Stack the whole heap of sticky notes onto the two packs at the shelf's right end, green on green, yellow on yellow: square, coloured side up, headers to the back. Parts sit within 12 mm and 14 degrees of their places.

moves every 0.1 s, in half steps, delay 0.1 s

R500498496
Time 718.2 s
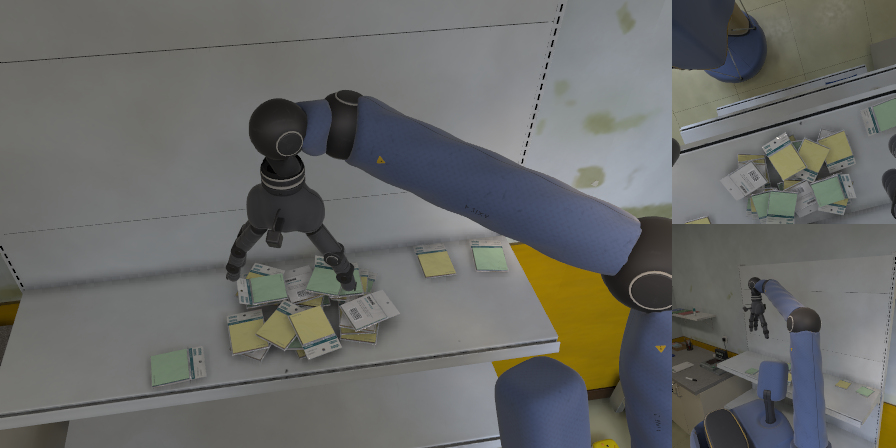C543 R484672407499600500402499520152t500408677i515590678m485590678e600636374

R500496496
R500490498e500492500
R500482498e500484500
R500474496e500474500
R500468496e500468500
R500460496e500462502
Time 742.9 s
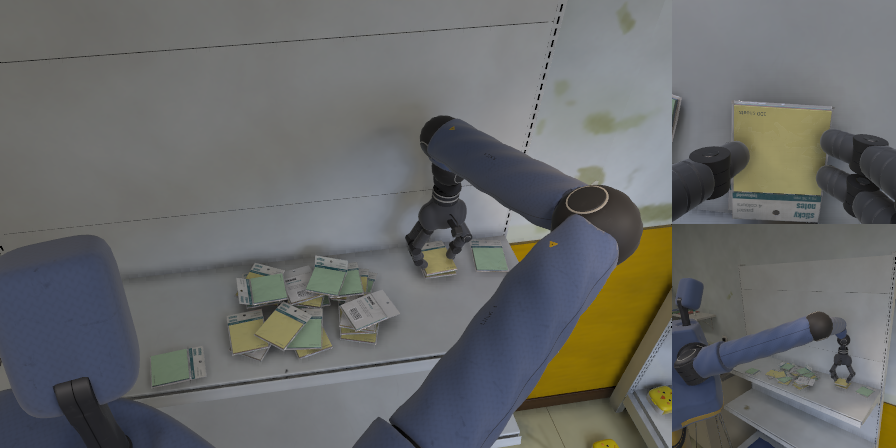C543 R564761503500600499402500481052t500462676i515537678m485537678e592644401

R498508500
R496506498
R496504498
hold
hold
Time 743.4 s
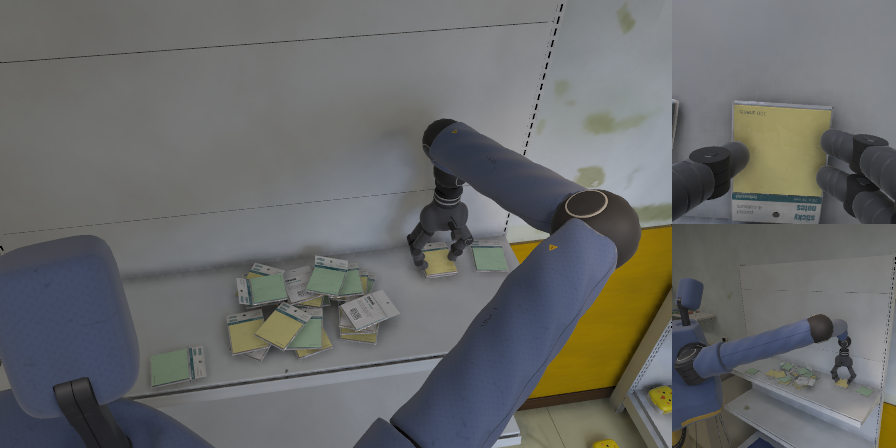C543 R565763504499600500401500484052t500462676i515537678m485537678e592647401

hold
R496496500t500505499i500497499m500496499
R496492500t500499500i500502500m500501500
R496488498t500495501i500505500m500505500
R496480498t500494501i500505500m500506500
R498474498m500504500
R498468498
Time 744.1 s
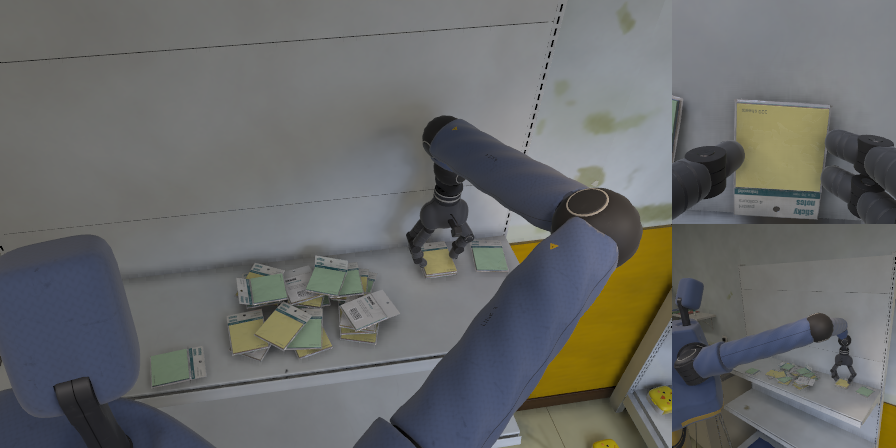C543 R564760504500600500401500484061t500457677i515541678m485541678e592646401

R494464495500498500500
R481464486500484500500
R469468473500466498500e495472491
R456474459500450498500e497468488
R447478450498442500500e500470484
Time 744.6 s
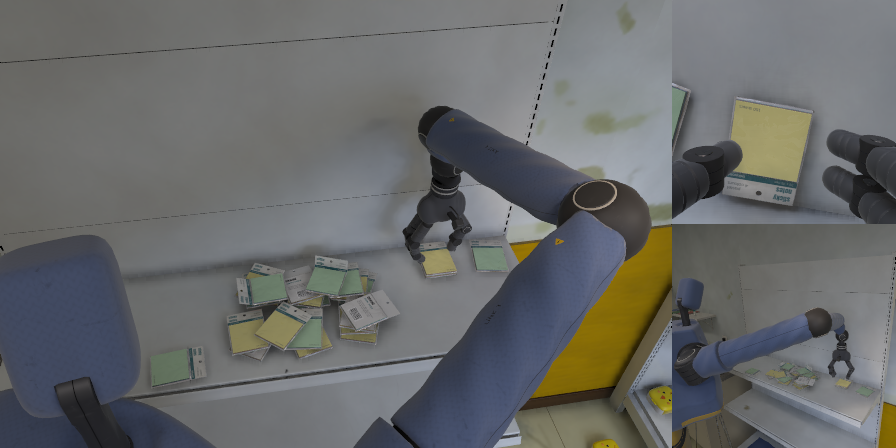C543 R561753500500600501405501468063t500456677i515542678m485542678e592640398

R439482445498436500500
R435484443500430500500
R432488439500426502500
R432490437498426502500e500472484
R432492435498426500500
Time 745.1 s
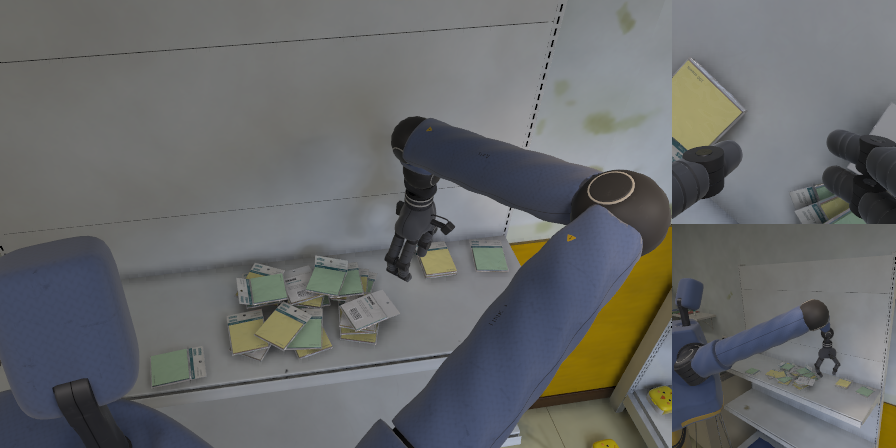C543 R544749485500600501443501418063t500456677i515542678m485542678e593631392

R430490437498426500500
R432494437498428502500
R436494441500430502500e495480491
R439496444500434502500e491478493
R445498448498438500500
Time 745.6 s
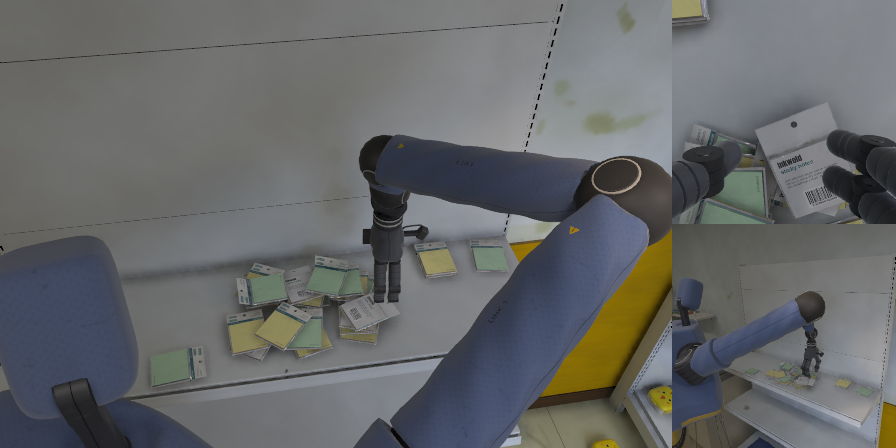C543 R527748469500600501507501400063t500456677i515542678m485542678e592623389

R452498457498446500500
R461498468500458502500
R478498482500476502500
R491496491
R496496498
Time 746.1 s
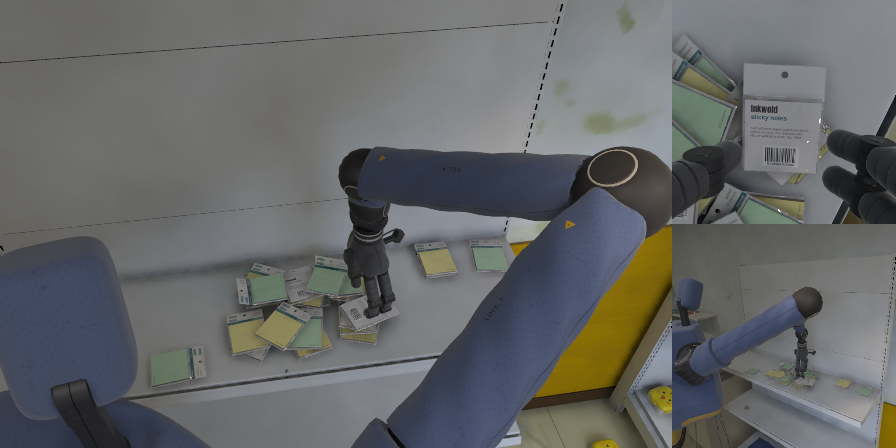C543 R518748461500600501544501410063t500456677i515542678m485542678e589619389

hold
R496500500
R496510498
R496522496502502500500
R498530498
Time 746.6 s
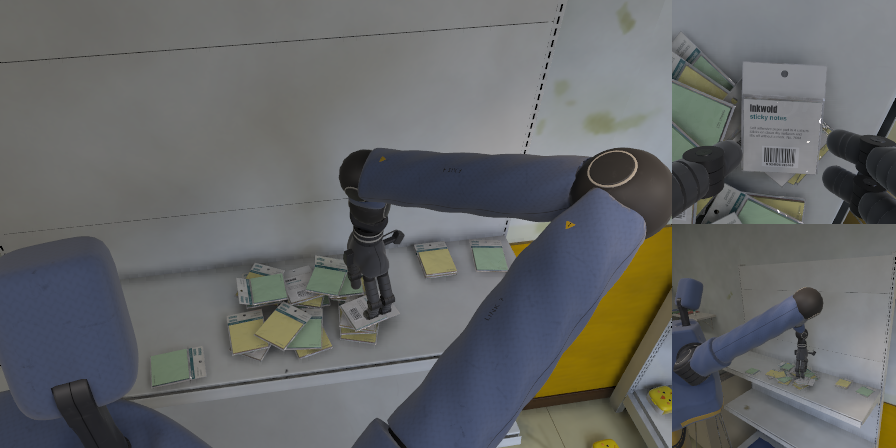C543 R518750461500600501543501410063t500456677i515542678m485542678e589620389

R498530498502500502500
R496526498502500502500e508518505
R496520498
R496514498
R496510498
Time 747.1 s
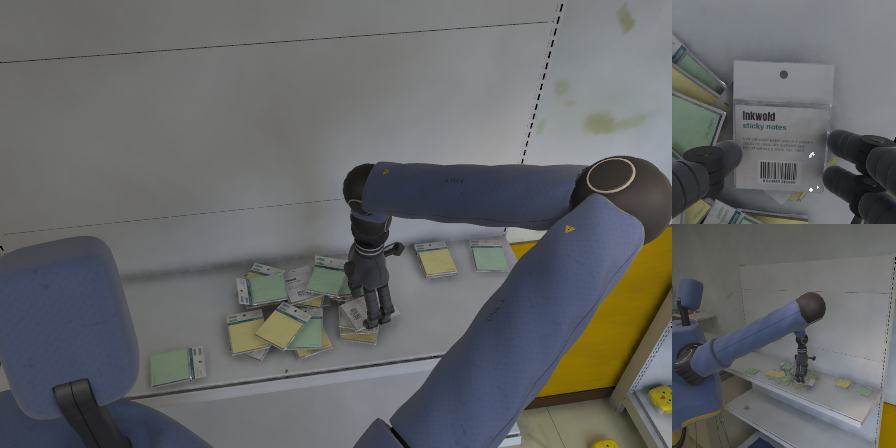C543 R518757461498600502542503409063t500456677i515542678m485542678e591624391

R496506500
hold
hold
Rt500504500i500496500
Rt500512500i500488500
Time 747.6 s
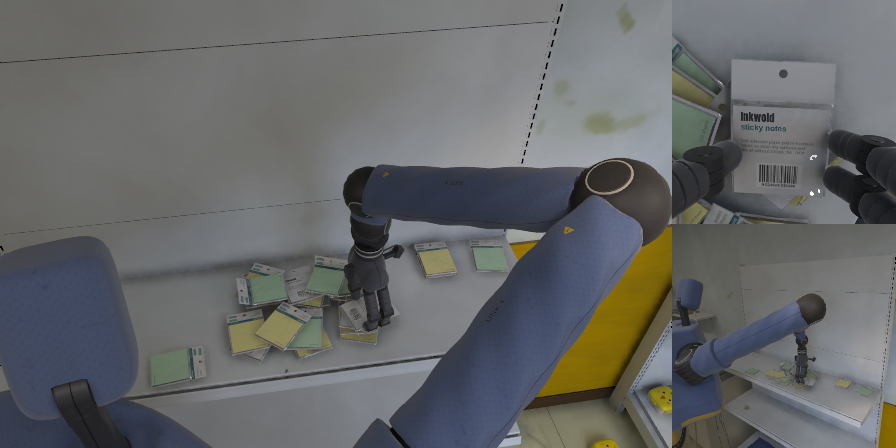C543 R518758461498600502542503409063t500457677i515542678m485542678e591626391

Rt500512500i500501500
Rt500500499i500499500m500498500
Rt500503498i500497499m500495499
Rt500503498i500495499
Ri500495500m500495500
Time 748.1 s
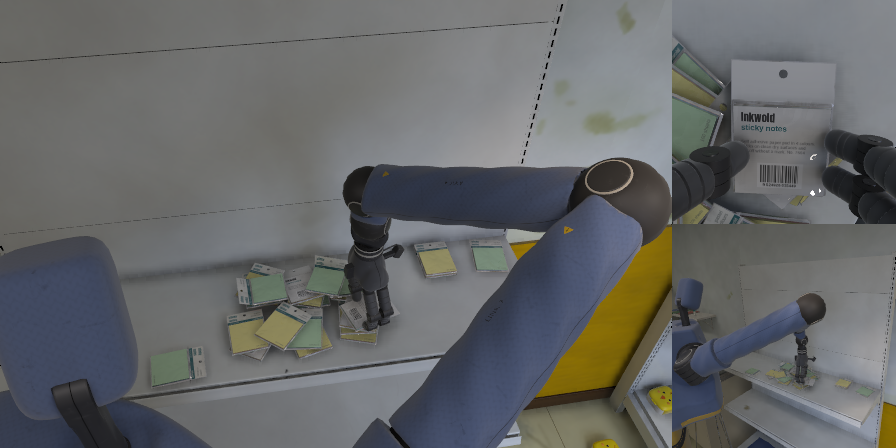C543 R518758461498600502542503409056t500462676i515540678m485541678e591626391

Rt500505499i500494500m500495500
Rt500506499m500495500
Rt500507499i500494499m500494499
hold
R496498498t500508498i500494499m500495499
R498496498
R498492498t500510498i500493499m500494499
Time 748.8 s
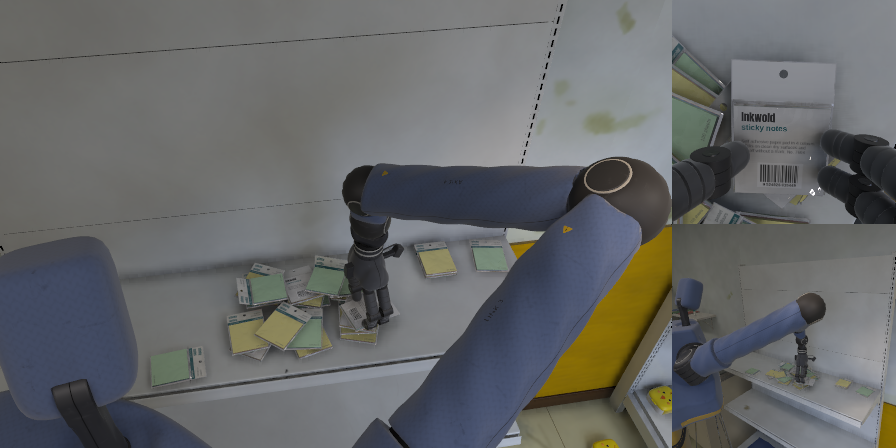C543 R518758461499600502542502410052t500462676i515537677m485538677e591625391

R496484498
R496476498
R498470498500504500500
R511474509500518500500
R526480523500534498500
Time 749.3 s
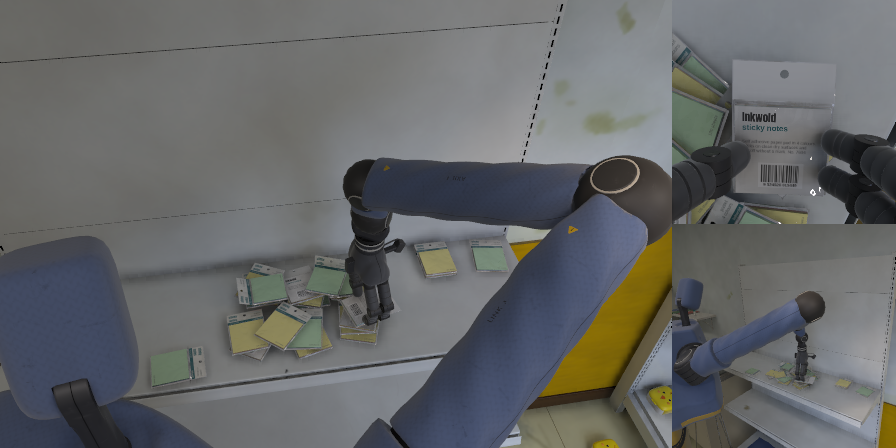C543 R518753461498600502540503408052t500463676i515537678m485538677e591623389

R539490534498548498500e508508499
R546494539498558500500e508514501
R552500546500564500500e512522501
R557502550500568498500
R561504551500572498500
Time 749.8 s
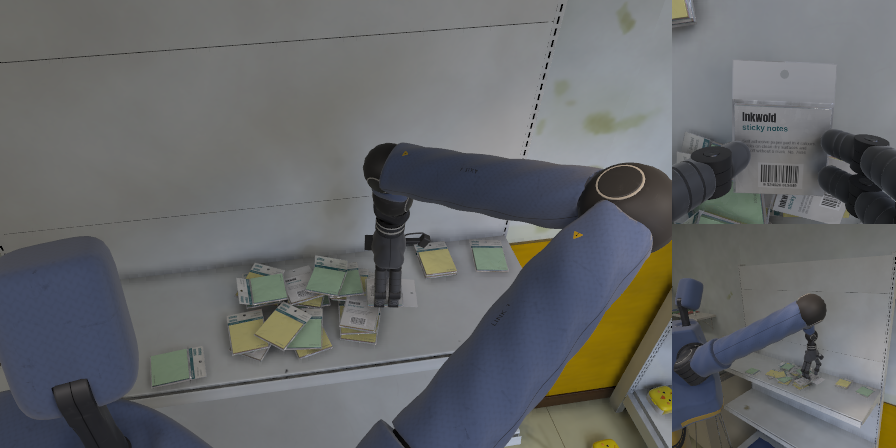C543 R531752471499600502491502400052t500463676i515537678m485538677e593626389

R563506553500574498500
R565510553500574500500e507534515
R563510555500574500500
R561510553500572498500
R559510550500570498500
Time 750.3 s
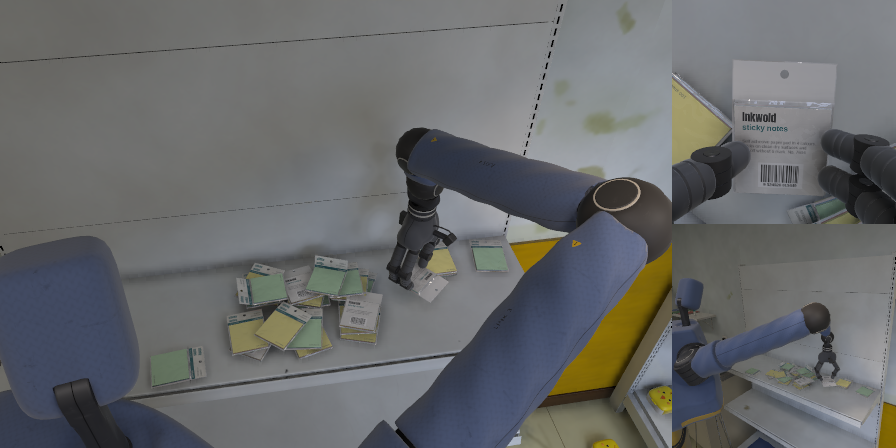C543 R549755486500600500430500429052t500463676i515537678m485538677e596634392

R555510548500566498500
R550508541500562498500e496530520
R541506534502552498500e496524516
R531504527502542498500e499526514
R515506514502524500500e499520512
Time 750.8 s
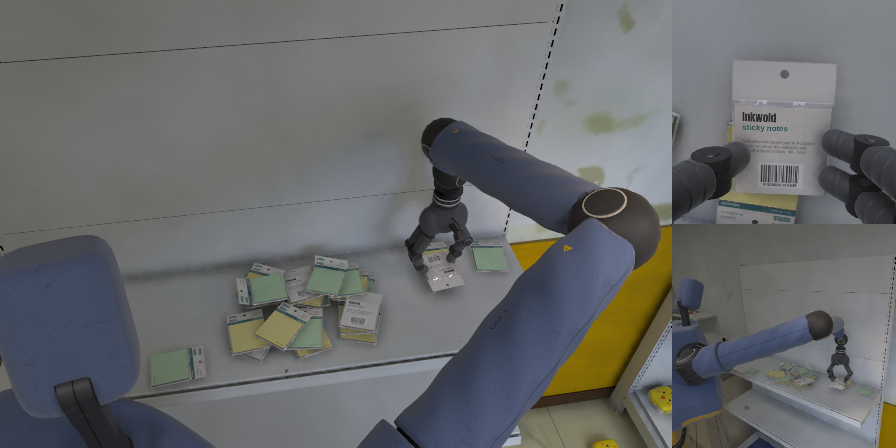C543 R564758497500600499403500477052t500463676i515537678m485538677e595642396

R502508504
R496508498
R496506498
hold
hold
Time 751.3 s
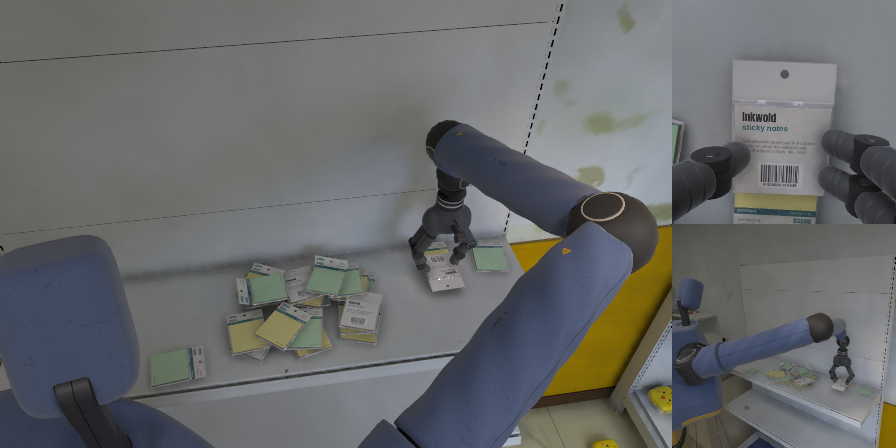C543 R565761498500600500401500484052t500463676i515537678m485538677e596644397

hold
Ri500493499
R496494498t500502500i500499500m500499500
R498492496502502500500t500488501i500512501m500512501
R499492494504504500500t500478500i500520500m500519500
R499492488510508503500t500479500i500519500m500518500
R502492484516510504500m500511500
R506496479523514506500
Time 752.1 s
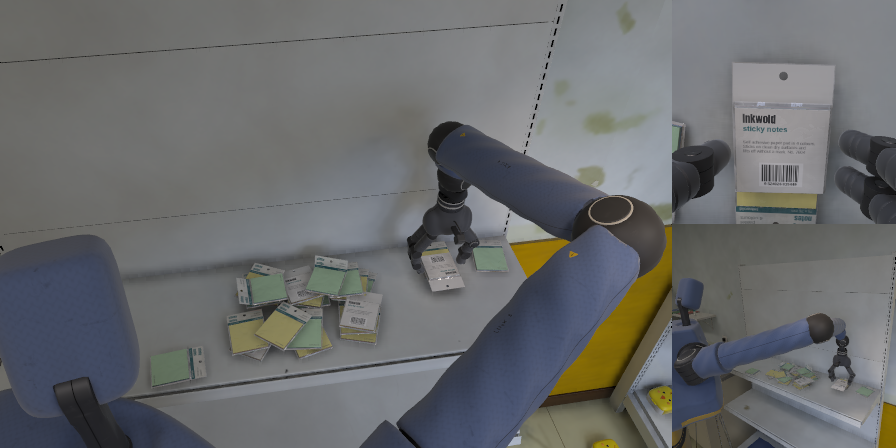C543 R565760497499600504401499487087t500444677i515554678m485554678e599644393

R504498478527514507500
R504500478529512507500
R500502482531510507500
R497506486529506507500
R497510492525502507500
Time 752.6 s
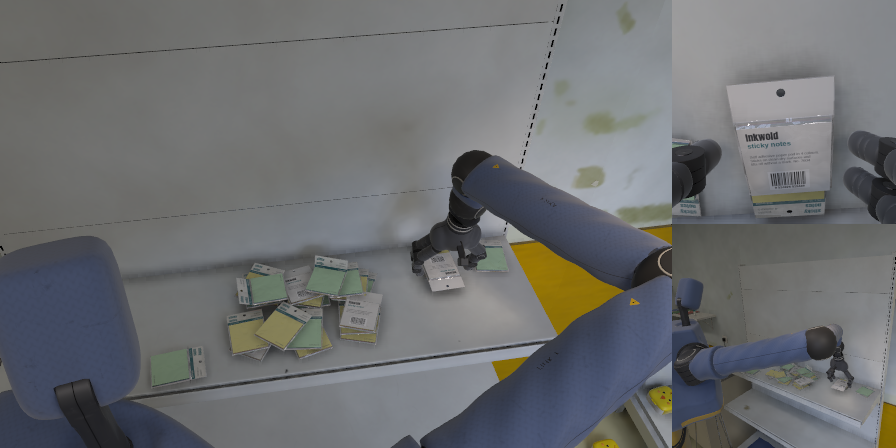C543 R567760493496596528400496498095t500440677i515558678m485558678e615651374

R496512496520500504500
R496514498512500503500
R496512498
R498510498502500500500e505508494
hold
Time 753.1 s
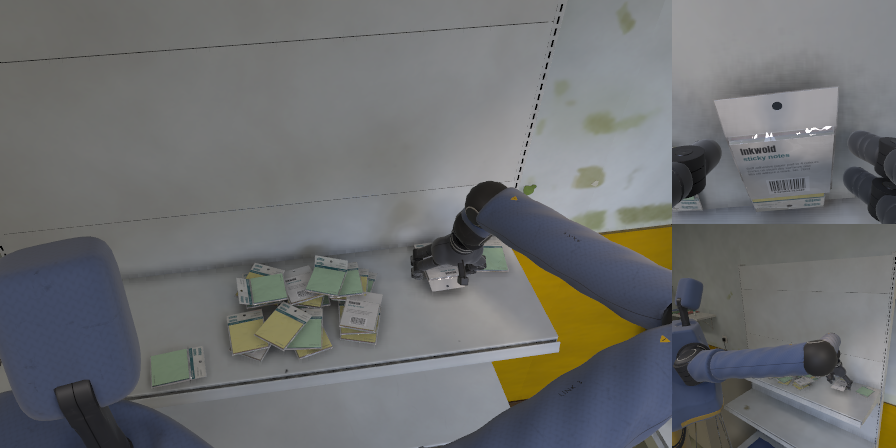C543 R567763493493591541400493499095t500440677i515558678m485558678e622658364

hold
R496496498
hold
Rt500504500i500497500m500503500
hold
Rt500504500i500497500m500503500
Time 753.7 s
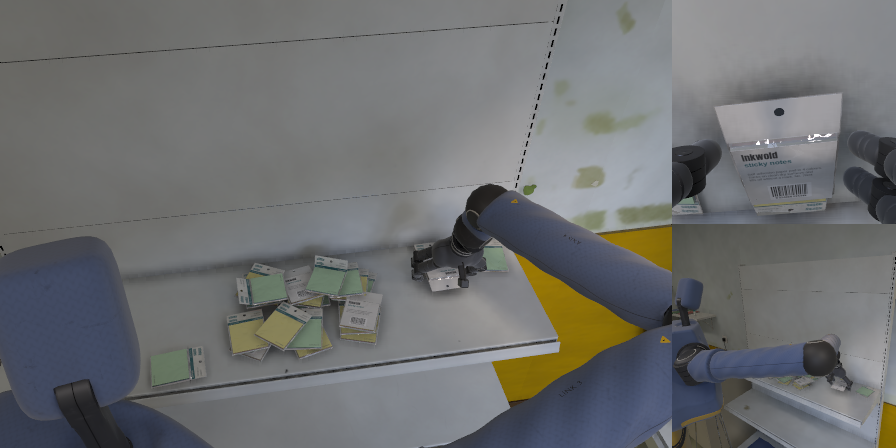C543 R567764492494591542400494499095t500441677i515558678m485559678e622657364

Rt500504500i500497500m500503500
Ri500497500m500503500
Rt500503500i500497500m500503500
Rt500503500i500497500m500503500
Rt500503500i500497500m500503500
Rt500504500i500497500
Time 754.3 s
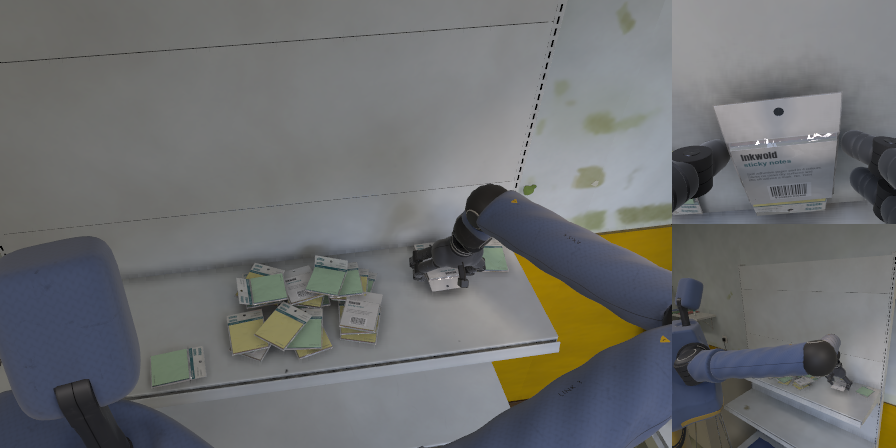C543 R567764492494591542400494498088t500448677i515552678m485565678e622657364

Ri500497500
Rt500504500i500497500
Rt500504500i500497500
Ri500497500
Rt500503500
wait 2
R496494500
R496490500i500496500
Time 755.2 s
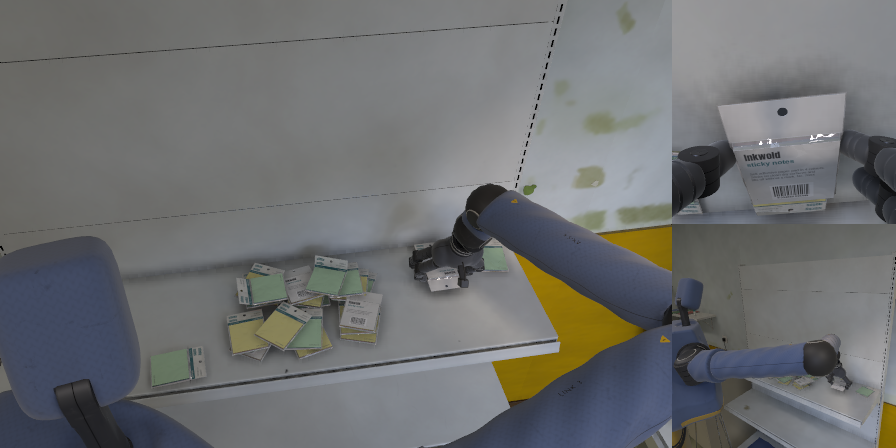C543 R567764492494591542400494499082t500453677i515549678m485566678e622657364

R496482500
R496472502
R496460504
R495450506
R495442506498500500500e492472501
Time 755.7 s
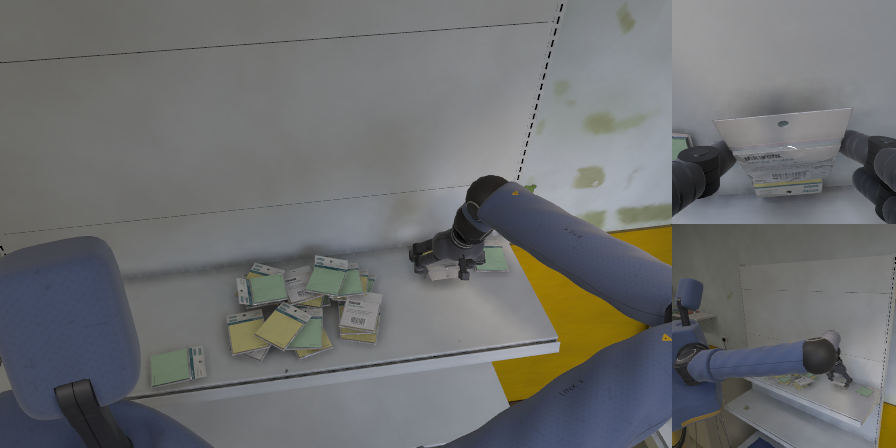C543 R567758493493591542400494499082t500453677i515549678m485566678e621655364

R495440508494500499500
R497446510484498496500
R495458512472500495500
R495470514461500492500
R495482514455500491500e408450611
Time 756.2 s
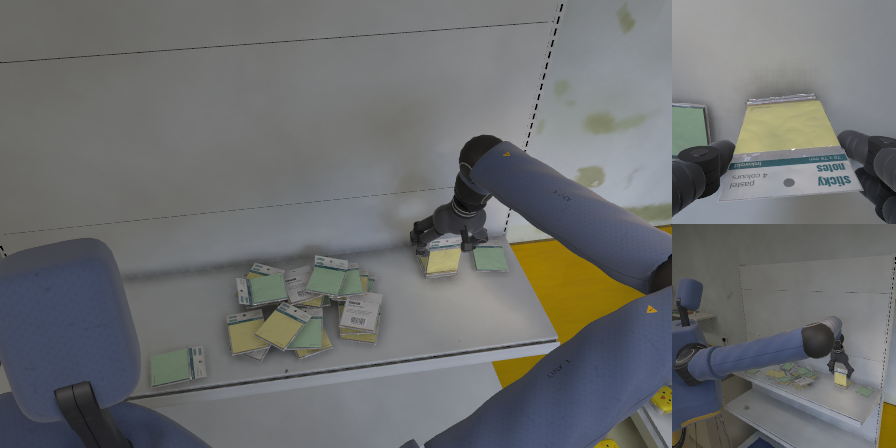C543 R567745496495596529400495499082t500453677i515549678m485566678e615645371

R493492511457500492500e400450608
R495496508465500492500e404454593
R498496502479500494500e436472558
hold
hold
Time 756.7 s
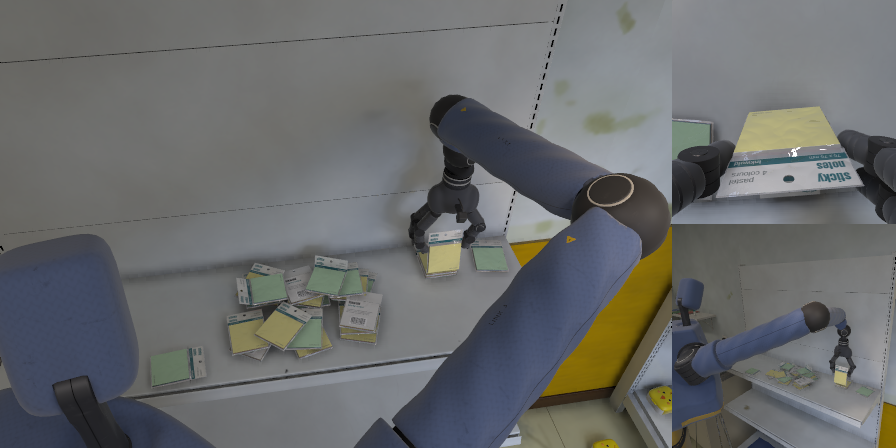C543 R566744497499600500400499499082t500453677i515549678m485566678e594633392

hold
R493508511
R490518523
R489522527
R491518527
